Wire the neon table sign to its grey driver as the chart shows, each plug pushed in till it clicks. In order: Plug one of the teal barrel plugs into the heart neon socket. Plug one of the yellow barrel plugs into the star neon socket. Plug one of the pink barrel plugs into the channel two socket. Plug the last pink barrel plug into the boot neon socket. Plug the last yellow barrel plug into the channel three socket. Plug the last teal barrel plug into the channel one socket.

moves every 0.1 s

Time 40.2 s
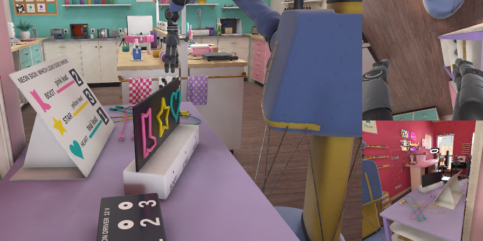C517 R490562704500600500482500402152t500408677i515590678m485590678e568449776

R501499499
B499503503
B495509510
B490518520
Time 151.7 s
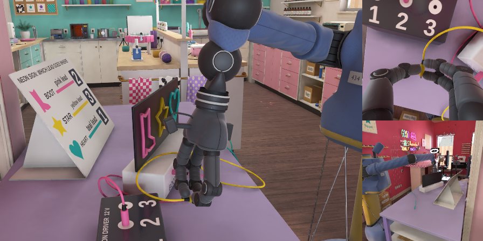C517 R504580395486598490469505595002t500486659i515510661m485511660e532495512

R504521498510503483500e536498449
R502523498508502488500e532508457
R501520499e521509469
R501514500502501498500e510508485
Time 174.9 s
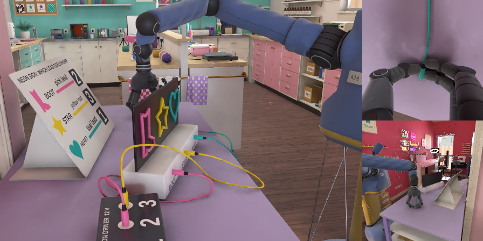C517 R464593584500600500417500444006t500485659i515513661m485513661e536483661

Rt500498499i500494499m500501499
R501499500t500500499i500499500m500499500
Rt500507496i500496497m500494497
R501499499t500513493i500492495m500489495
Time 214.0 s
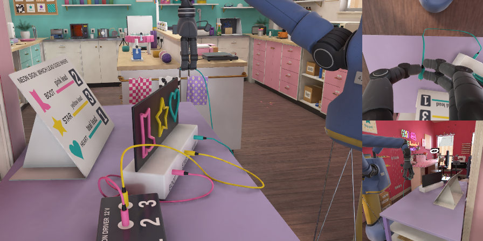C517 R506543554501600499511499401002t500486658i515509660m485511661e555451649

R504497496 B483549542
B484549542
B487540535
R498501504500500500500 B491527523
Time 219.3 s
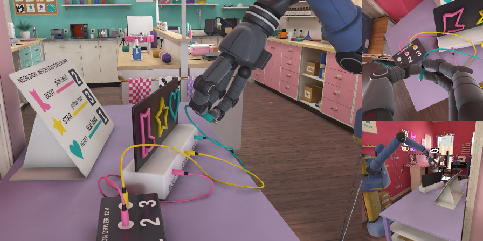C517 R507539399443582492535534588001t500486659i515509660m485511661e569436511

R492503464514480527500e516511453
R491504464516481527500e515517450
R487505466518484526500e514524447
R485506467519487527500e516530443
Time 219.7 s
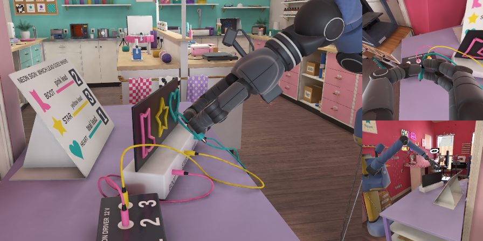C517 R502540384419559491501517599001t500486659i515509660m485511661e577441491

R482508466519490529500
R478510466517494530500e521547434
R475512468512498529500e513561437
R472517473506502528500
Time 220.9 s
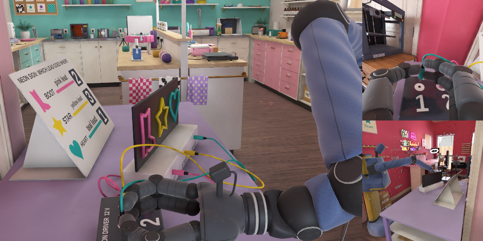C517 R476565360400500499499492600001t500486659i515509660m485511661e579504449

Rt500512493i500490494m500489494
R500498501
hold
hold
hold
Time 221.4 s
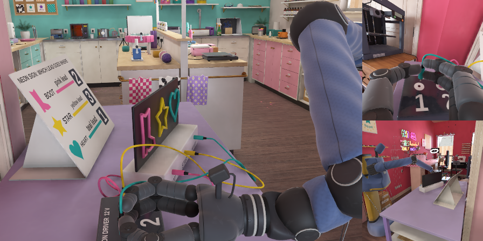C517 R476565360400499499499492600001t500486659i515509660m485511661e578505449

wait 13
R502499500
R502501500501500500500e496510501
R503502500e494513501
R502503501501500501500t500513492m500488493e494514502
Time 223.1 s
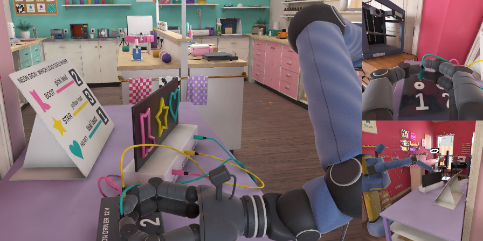C517 R476566360400500499499492600001t500486659i515509660m485511661e577506450

R502503500t500512493m500489494e495514501
R502503500e496513500
R502502500e495512502
R502503500e494513503
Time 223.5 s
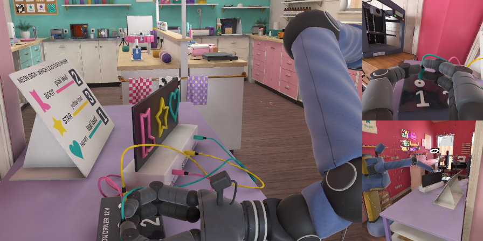C517 R477568360400499499499491600001t500486659i515509660m485511661e575509451

R501503501e495512502
R501502501e494513502
R501501500e495511503
R501501500t500513492m500488493e496510503
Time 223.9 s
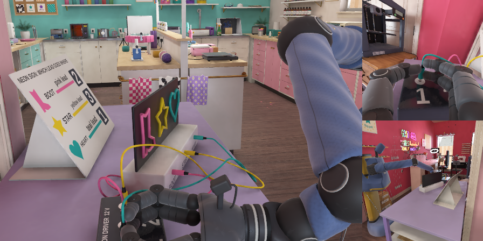C517 R477569360400499499499491600001t500486659i515509661m485511661e572512453

Ri500489493e498508501
Rt500512493i500490494m500489494
Rt500513492
hold
Rt500512493
R501502501
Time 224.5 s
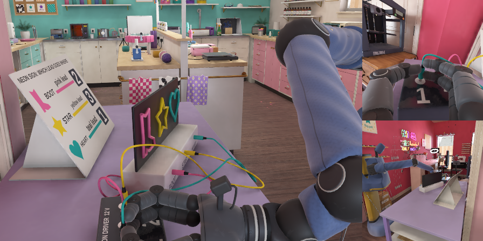C517 R477569360400499499499491600001t500486659i515509661m485511661e571513453

R501504501e498510501
R502505501e495514502
R501506501e495514503
R501507500e499511500
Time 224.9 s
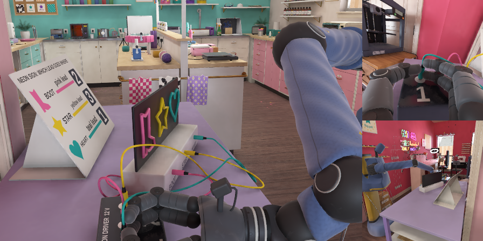C517 R477570360400498499499491600001t500486659i515509661m485511661e570516454

R502508500e500510500
R502508500t500513492i500489494m500488494
hold
Rt500514491i500488493m500487493
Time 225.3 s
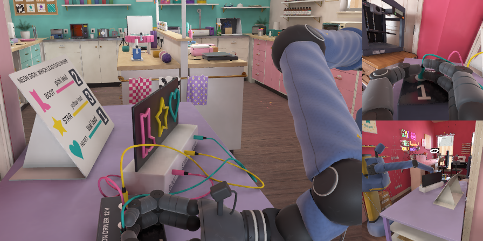C517 R477571360400498499499491600001t500486659i515509661m485511661e569517454

hold
Rt500515490
hold
Rt500516490i500487492m500486492
hold
R502503500t500511493i500493494m500492494
R501501500t500497497i500507498m500506498
R501500500t500485499i500519499m500511498
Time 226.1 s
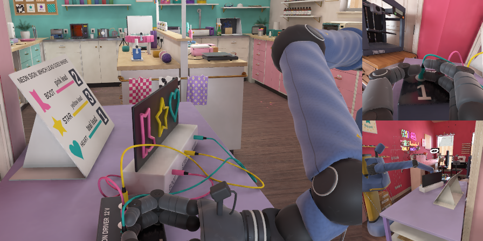C517 R476572360400499499499491600006t500485657i515513659m485513659e569517454

R502499501t500481501m500518500
Ri500515501m500516501
R503496501t500494501m500510501
R507496499e511496490
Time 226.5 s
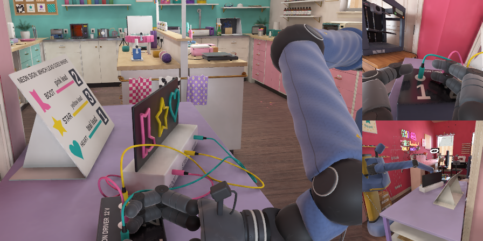C517 R477572360400499499499491600040t500468659i515530660m485530660e569517455

R514495498i500501500m500501500e525483482
R526490496500500499500e541469472
R535484496e549463471
R538472496500501494500e539454483
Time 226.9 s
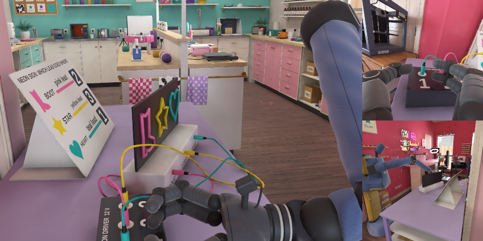C517 R487568359400499498498491600041t500468659i515531660m485531660e583504446

R537463497501502488500e521449500
R528454498500502483500e505446515
R521451498500501482500
R513451499500501485500
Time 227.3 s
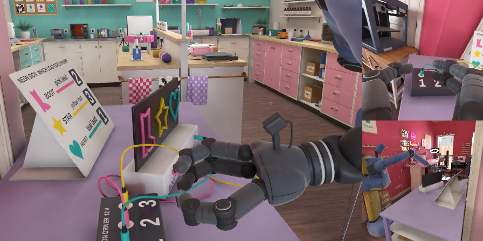C517 R498550358402520499497491600041t500468659i515531660m485531660e588481450

R509460499500501489500
R505472499500501493500
R503481499500500497500
R502490500
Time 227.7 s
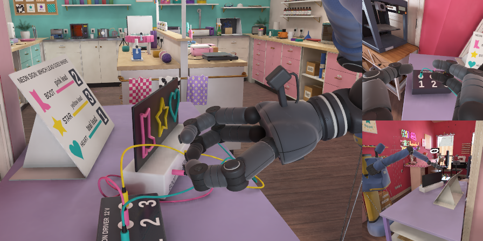C517 R500540358404528499497491600041t500468659i515531660m485531660e587472455

hold
hold
hold
hold
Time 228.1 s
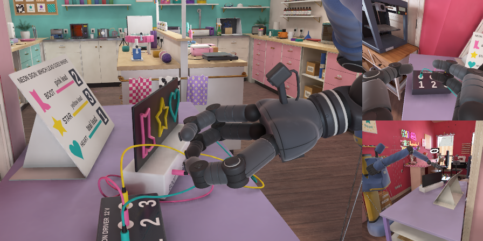C517 R500540358404528499496491600041t500468659i515531660m485531660e587471456

hold
hold
hold
hold
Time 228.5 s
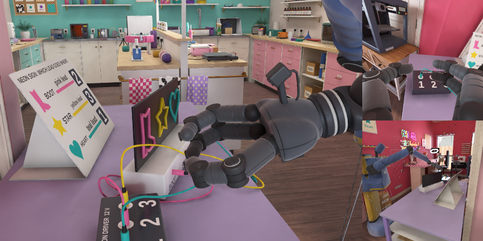C517 R500540358404528499497491600041t500468659i515531660m485531660e587471456

done
